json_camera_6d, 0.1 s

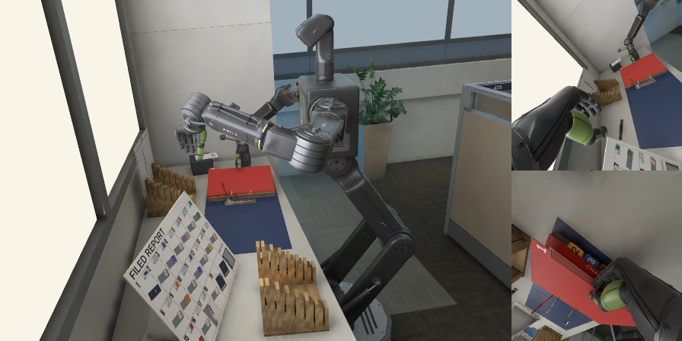R -78 -2 1888, 2 55 -84, -2 84 55, 0, tips 15 37 123, 21 47 124, 3 46 123, -12 47 121, -27 47 109. L -171 -55 1171, -2 81 59, 35 55 -75, 29, tips 15 -25 124, 21 -69 125, 4 -69 125, -12 -70 122, -27 -72 109. Base. Camera 775, -7 -92 -38
{"right": {"position": [-0.078, -0.002, 1.888], "rotation": [-1.000, -0.007, -0.030, -0.022, 0.837, 0.547], "gripper": 0.000, "thumb": [0.015, 0.037, 0.123], "index": [0.021, 0.047, 0.124], "middle": [0.003, 0.046, 0.123], "ring": [-0.012, 0.047, 0.121], "little": [-0.027, 0.047, 0.109]}, "left": {"position": [-0.171, -0.055, 1.171], "rotation": [0.936, -0.191, 0.297, 0.352, 0.554, -0.754], "gripper": 0.029, "thumb": [0.015, -0.025, 0.124], "index": [0.021, -0.069, 0.125], "middle": [0.004, -0.069, 0.125], "ring": [-0.012, -0.070, 0.122], "little": [-0.027, -0.072, 0.109]}, "base": [0.000, 0.000, 0.000]}

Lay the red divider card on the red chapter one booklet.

{"right": {"position": [-0.078, -0.002, 1.888], "rotation": [-0.999, 0.004, -0.036, -0.020, 0.770, 0.638], "gripper": 0.000, "thumb": [0.018, 0.071, 0.105], "index": [0.018, 0.026, 0.112], "middle": [0.005, 0.038, 0.118], "ring": [-0.012, 0.047, 0.122], "little": [-0.027, 0.047, 0.109]}, "left": {"position": [-0.171, -0.055, 1.170], "rotation": [0.936, -0.190, 0.297, 0.352, 0.555, -0.753], "gripper": 0.029, "thumb": [0.015, -0.025, 0.124], "index": [0.021, -0.068, 0.126], "middle": [0.004, -0.069, 0.125], "ring": [-0.012, -0.070, 0.122], "little": [-0.027, -0.071, 0.109]}, "base": [0.000, 0.000, 0.000]}
